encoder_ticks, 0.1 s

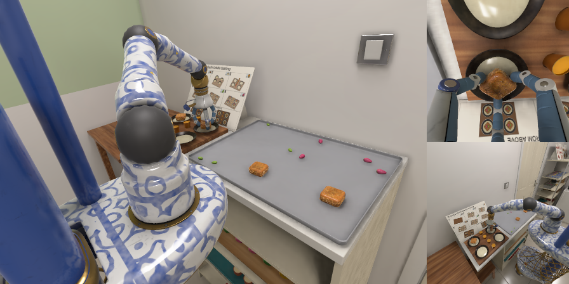R joints -65 60 -41 73 43 57 -43, 499 398 50, 5 6 -100, 49 87 7, 50, tips 0 -33 147, 30 17 146, -28 16 146. Torso joints 585. Base. Camera -89 -396 460, 54 70 -46, 75 -65 -11
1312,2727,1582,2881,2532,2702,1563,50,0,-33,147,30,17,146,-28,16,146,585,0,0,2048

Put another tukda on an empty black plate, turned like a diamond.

1315,2731,1587,2883,2536,2694,1560,35,0,-30,146,26,14,145,-25,14,145,585,0,0,2048
